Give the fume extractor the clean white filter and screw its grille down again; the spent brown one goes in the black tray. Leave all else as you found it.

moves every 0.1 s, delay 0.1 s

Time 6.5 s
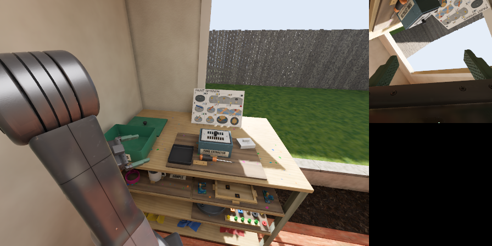C532 R457604366575522563449458575110e455519294

hold
R501497500
R501491500e500491500
R500483500e499482501
R500477500e500477499
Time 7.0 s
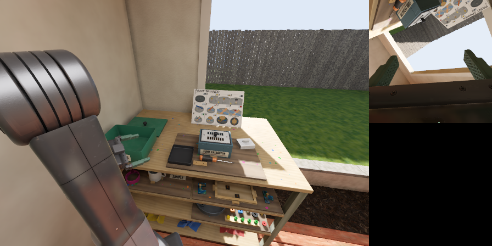C532 R457603366575521563449458575110e455519293

R500473499e504477497
R501474499e503478498
R501478500e501478500
R500480500e499479501
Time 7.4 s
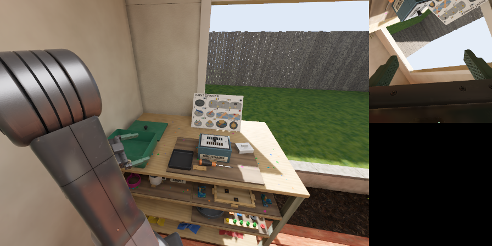C532 R457602366575522563449458575110e456520293

R500482500e497480502
R500488500e494483504
R501495500
hold
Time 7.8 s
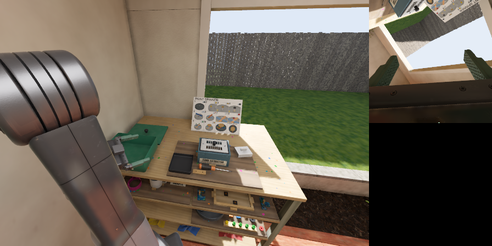C532 R457604366575522563449458575110e455520294

hold
hold
hold
R511505504498500506460
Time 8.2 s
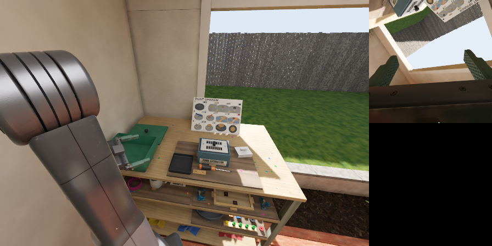C532 R457604366575522563449458575110e455519294

R523512510496500512460
R536518515494501518460
R542522518492501521500
R545523519492501522500
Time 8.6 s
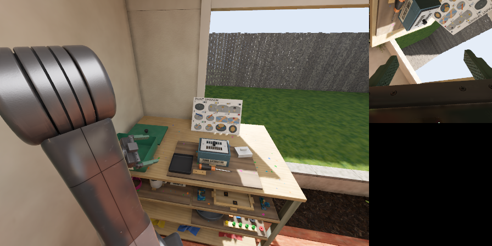C532 R468610371569540560458454579100e463518292

R546523519492501522460
R545522519492502521473
R544522519492502521500
R544522519493503520500
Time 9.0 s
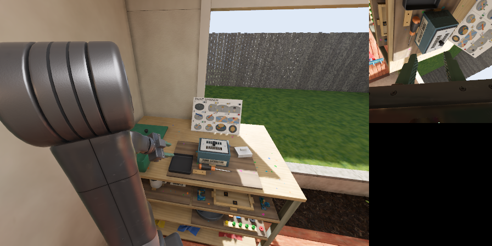C532 R485619378556564553473454584043e472517288

R545521519493503519500
R545521519492503518500
R544521519492504517500
R544521519492504516500
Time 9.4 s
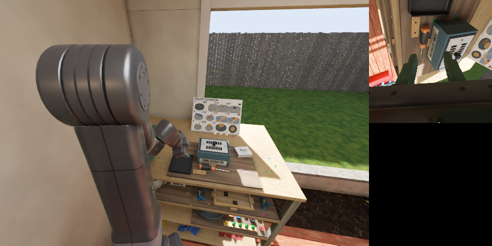C532 R506629387534584541491459591043e475517296

R544520519492504516500
R544520519492504516500
R544520519492504515500
R543522518492504513500
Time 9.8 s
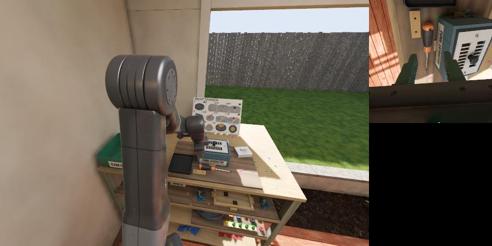C532 R525638396515595529506470595043e483522313

R539525516493504511500
R528526511495503507500
R516524506498502502500
R506518502
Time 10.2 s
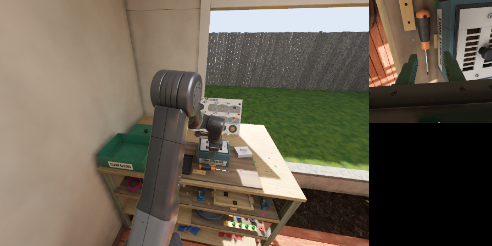C532 R540649402502598520514480597043e496532330

R501512499
R500506499500500500500
hold
hold
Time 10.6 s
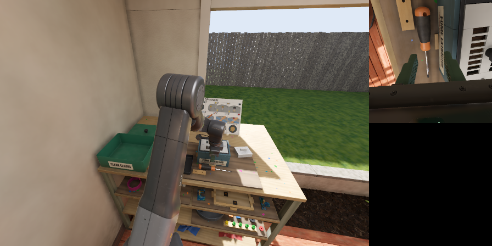C532 R541654402503598520514480597043e498534335

hold
hold
hold
R499498498
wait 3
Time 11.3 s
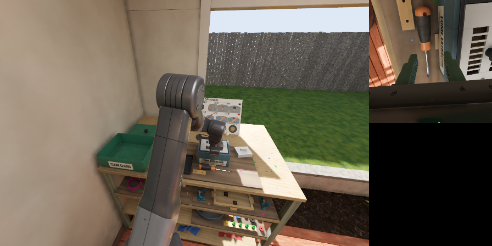C532 R541654402503598520514480597043e498534334

R497510499500501500495
R495522499501501500500
R493533500501501500500
R492538501501502499500
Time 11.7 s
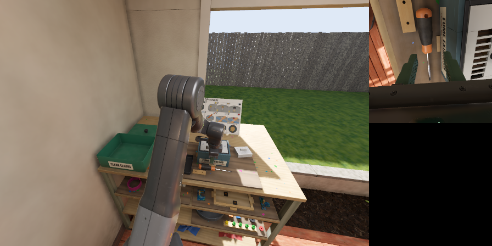C532 R540658402503598520515480597043e499536337

R493536502
R496530502501501500500
R499522502
R500516502
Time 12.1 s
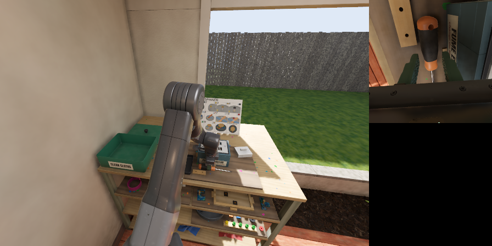C532 R538674403504598521517479596038e501543345

R500511501
R500508500
R500503500
hold
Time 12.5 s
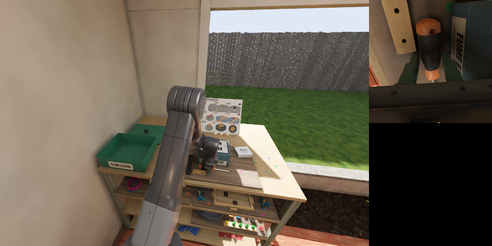C532 R538679404504598521517479596038e502547349

hold
R500499499500500500488
hold
hold
R499499499
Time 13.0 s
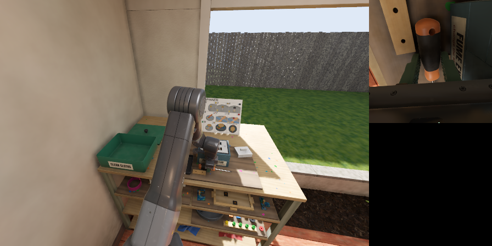C532 R538680404504598521517479596033e502547349

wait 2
R500499499
R503499498500500500490
R507498498
R513498496
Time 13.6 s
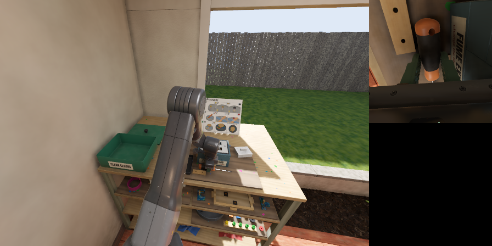C532 R538680404504598521517479596033e503547349

R517499495
R519499493
R518499491
R515499490
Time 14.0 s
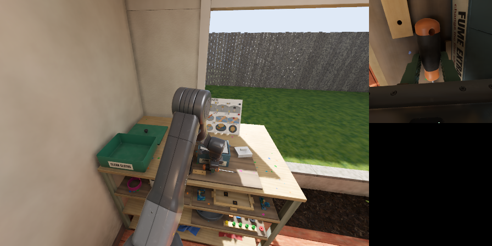C532 R545680402503598521517479596033e506547348

R511499490
R506499491
R503498492
hold
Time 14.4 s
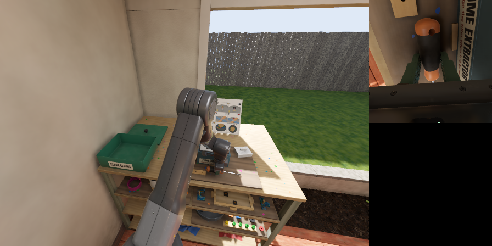C532 R550680399503598521517479596033e510547347

hold
hold
R499500499501500499511
hold
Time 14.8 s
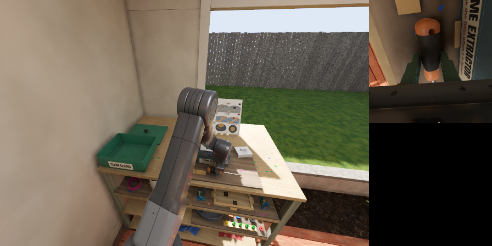C532 R550679398504598521517479596033e510547346

R500499499500500500500
hold
hold
R499499499
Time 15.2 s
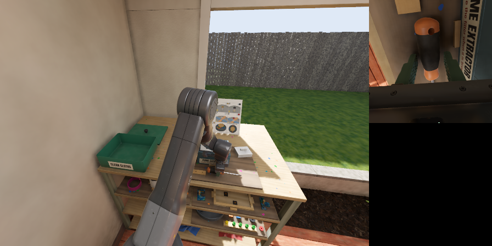C532 R551680398504598521517478596044e510547346

R497499499499500500500
R493500500498500500500
R488500501497500501500
R485501502495501501500
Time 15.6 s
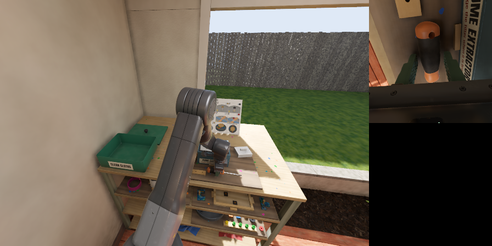C532 R549680398504598519517481597044e509547347

R485500503495501501500
R487500502495500501500
R490500501496500500500
R493500500498500500500
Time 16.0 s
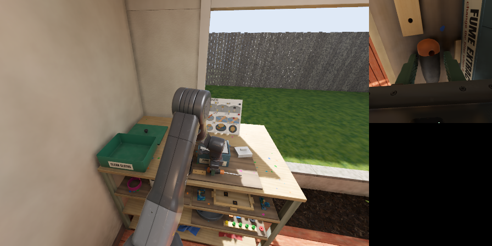C532 R543680399502599512518488598044e506548349

R496500500
hold
R499499499
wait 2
R500499499500500500485
hold
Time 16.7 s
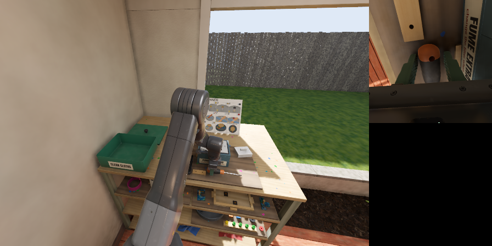C532 R542680399502599511518489598044e505548350

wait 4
R499499499500500500493
R499499499500500500504
R499496498
R499491496
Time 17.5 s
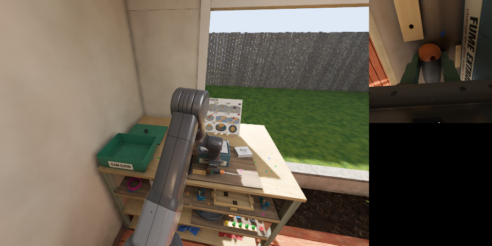C532 R542680399502599510518489598033e505548350

R490485490498496501500
R475480483494489503500
R461477479491481505500
R453477477489475508500
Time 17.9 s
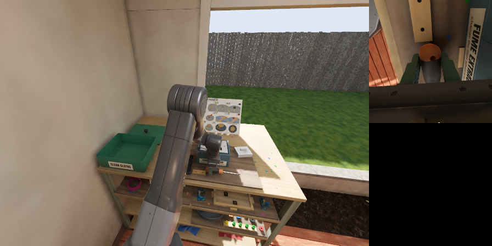C532 R537675396499600507511493599034e501544346

R451477477488471510500
R455474478488470512500
R460471481489470514500
R466468485490471516500
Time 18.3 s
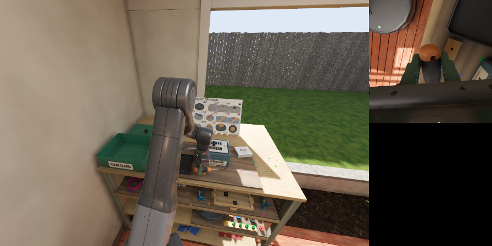C532 R517665387487598488472508596034e493538341

R475468490491472518500
R487468495492472520500
R501474500494476518500
R514482505496484513500
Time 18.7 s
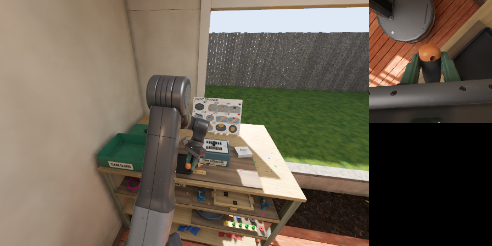C532 R507652382473590467433507574034e491537340

R519485509501491505500
R517482512508496496500
R513475514515499489500
R513471517519499485500
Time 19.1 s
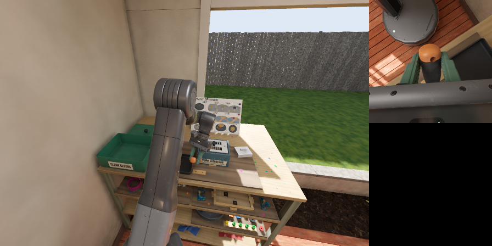C532 R512645385469587461422500562034e494538341

R514469519521499484500
R516471521521500484500
R518473522521500484500
R518475523522500484500
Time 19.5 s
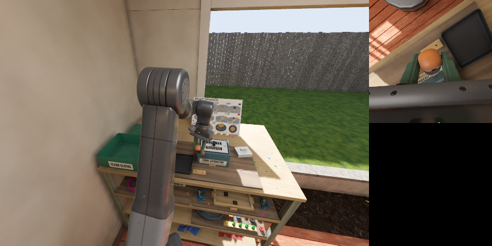C532 R520632394492599489421501562035e489529328

R517477523521499485500
R515481520518499486500
R510481513513500490500
R504476505
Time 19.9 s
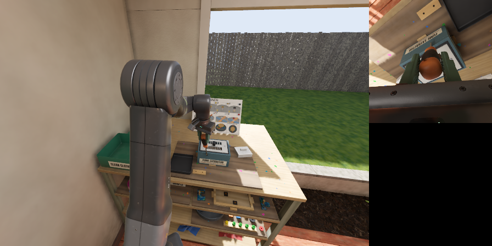C532 R527624403511599513421500561035e485524319

R500473501504508501500
R500476502505522505500
R500482503505537509500
R500489506506547512500
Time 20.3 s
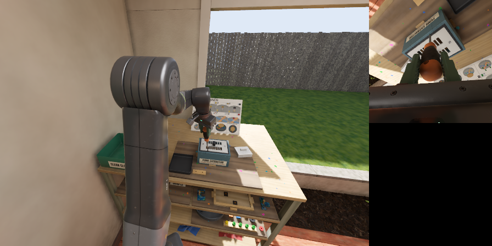C532 R529613406517596522431496572034e484522315

R500495508506553512500
R501496509506555512500
R500497509506554512500
R500497508506554511500
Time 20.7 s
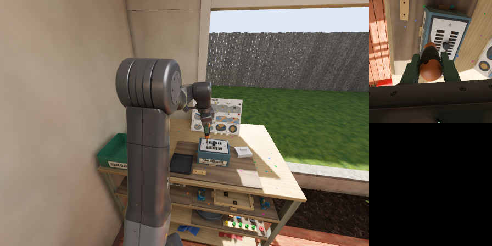C532 R529610409514597518501481598034e485524318

R500497508505555511500
R500497508505555511500
R500497508505555510500
R500496508504556509500
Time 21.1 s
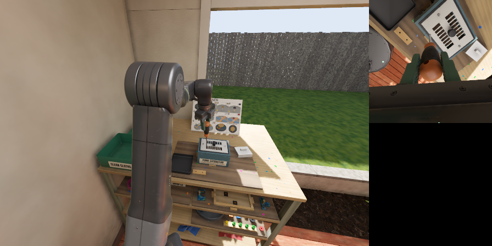C532 R529609413512598515574481565034e486526323

R500496508504556509500
R501497509504555509500
R501497508504555509500
R500497508503556508500
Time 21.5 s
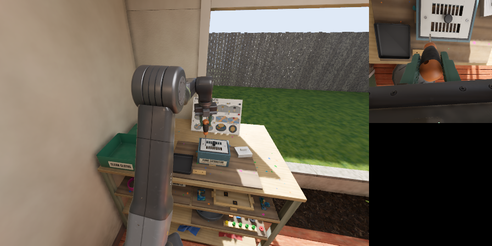C532 R530608418510599512599492488034e488529328

R500497508503556508500
R500497509502556507500
R501497509502556507500
R500497509502556506500
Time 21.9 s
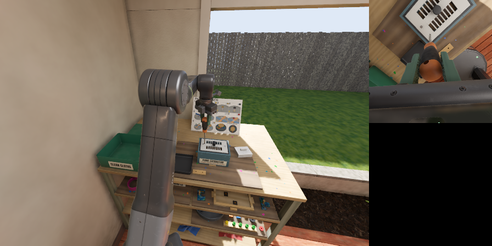C532 R530607422507599509558503419034e489532333

R500497508502556506500
R500497508501556506500
R501497508500556505500
R501497509500556505500
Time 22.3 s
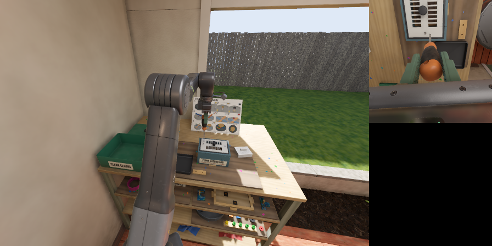C532 R530606426504600506479507402034e490535338

R500497509500556504500
R500497508500556503500
R500497507499551503500
R500497505499541502500
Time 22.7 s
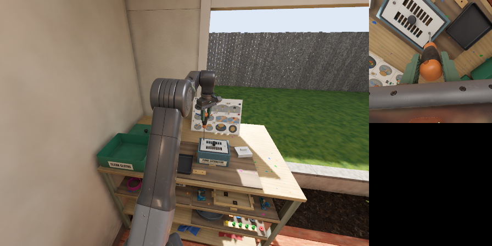C532 R531606430502600503414503450034e492540344

R501498504500529501500
R500498502500517501500
R499498500500508501500
R499499499500503500500
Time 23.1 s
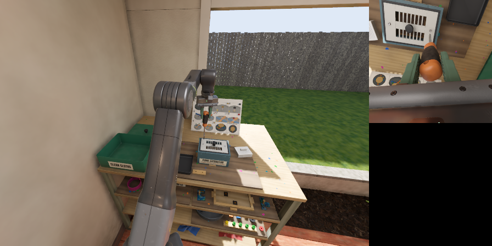C532 R531605433500600502400500493034e493542347

hold
hold
hold
R500505498500500501490
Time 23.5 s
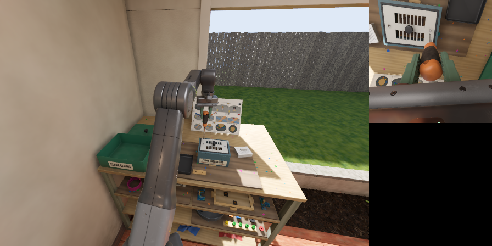C532 R531605433500600501400500496034e493543347

R501511498
R501513498
R500512498
R499509498
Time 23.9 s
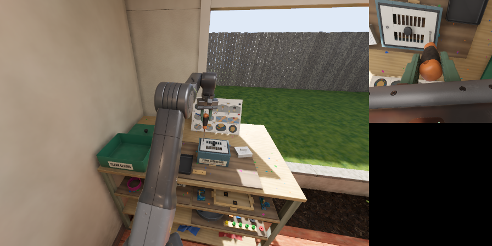C532 R531610433499600501400499496033e493543348

R499506499
R499507499
R500508498500496500500
R501505498500476500500
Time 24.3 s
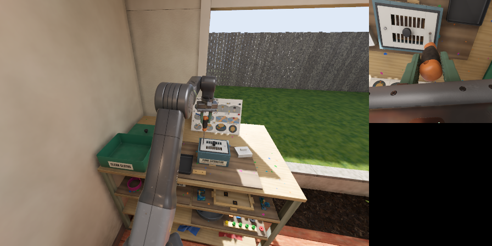C532 R531614433499600501400499495034e493543348

R502502499500454500500
R501502500500443500500
R501502500500440500500
R501502500500440500500
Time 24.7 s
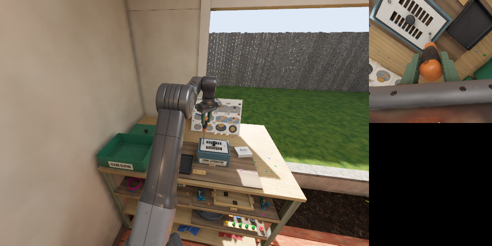C532 R532614433498600500424499435033e494544349

R501502501500440500500
R500501501500440500500
R500501501500440500500
R499501501500440500500
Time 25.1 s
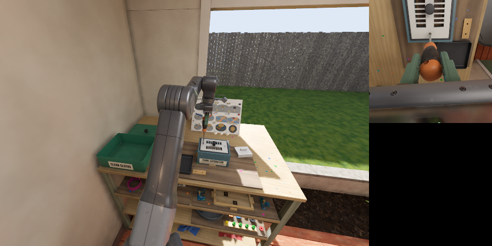C532 R532614434498600499502499400033e494546351

R499501501500440500500
R498501500500440500500
R498501500500440500500
R497501499500440500500
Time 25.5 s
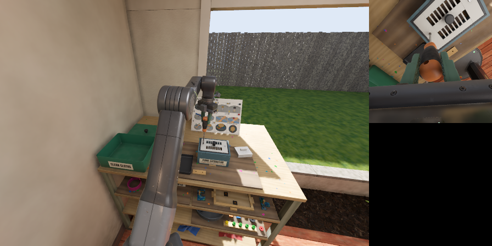C532 R532614435500600498578499438033e494547352

R497501499500440500500
R497501498500440500500
R497501498500440500500
R498501498500440500500
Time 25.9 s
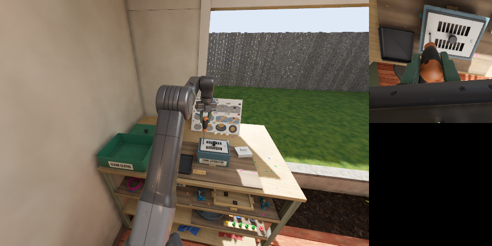C532 R531614435501600499598499520033e493546351

R498501497500440500500
R498501497501440500500
R498501497501440500500
R499501497500440500500
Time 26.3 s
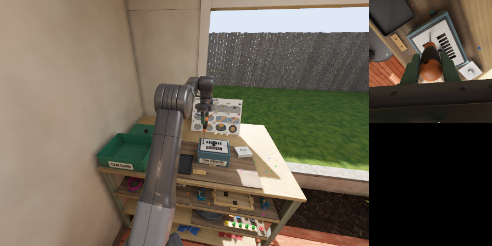C532 R530614435502600500547499588033e493545350

R499501497500440500500
R500501496501440500500
R501501496501440500500
R501501497500440500500
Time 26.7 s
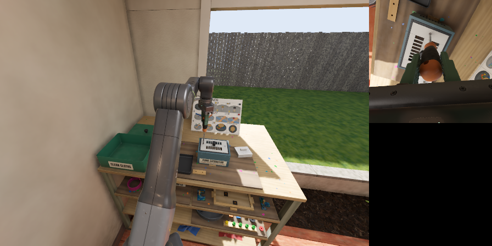C532 R530614434501600501461499592033e493544349

R501501497500444500500
R500501498500464500500
R500501498
hold
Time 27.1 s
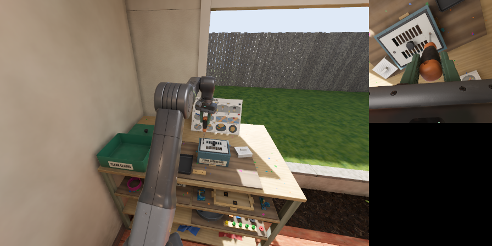C532 R531614433500600501414499551033e493543348

hold
R499497498
R499495498500503500500
R499494499501524500500
R499496500501546500500
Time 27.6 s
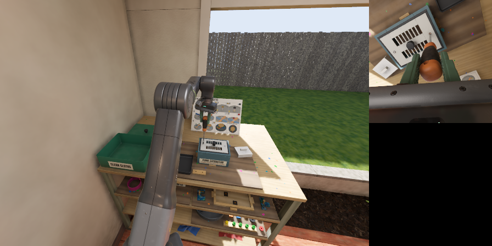C532 R531613433500600501417499555033e493543348

R498498500500556500500
R498499501500558500500
R499499501500559500500
R500498500500559500500
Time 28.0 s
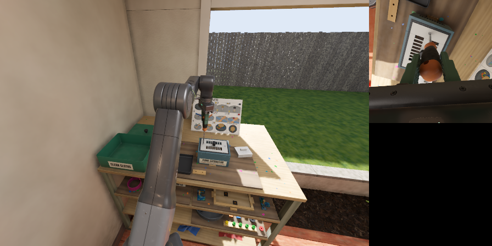C532 R530613434501600501484499599033e492543348

R500498500500559500500
R500499500500559500500
R501499500500559500500
R502499500500559500500
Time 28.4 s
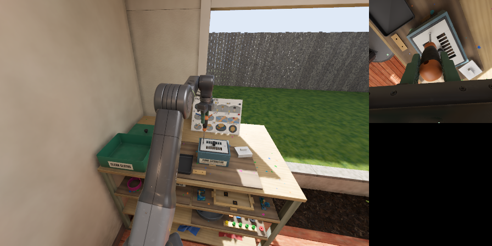C532 R530613434502600500565499576033e492544350

R502499500500559500500
R502499499500559500500
R502499498500559500500
R502498498500559500500
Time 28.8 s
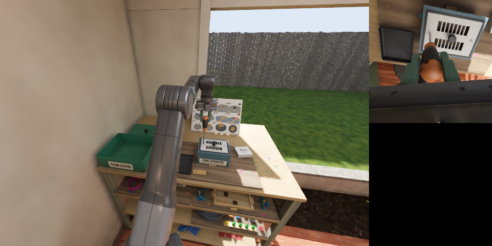C532 R531613435501600499600499498033e493546351

R501498498500559500500
R501499497500559500500
R500499496500559500500
R500499496500559500500
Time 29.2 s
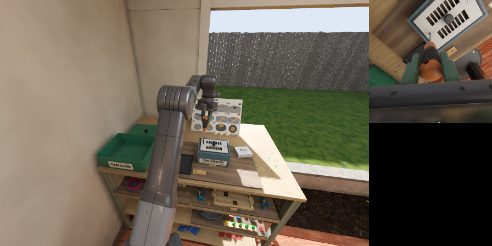C532 R532613434499600498563499422033e494546351

R500498497500558500500
R500499497500558500500
R499499496500559500500
R498498496500555499500
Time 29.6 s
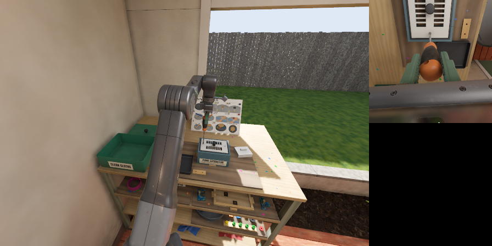C532 R532613434498600499482498402033e495546350

R499498497500535499500
R499499498501513500500
hold
R500499498500500500500
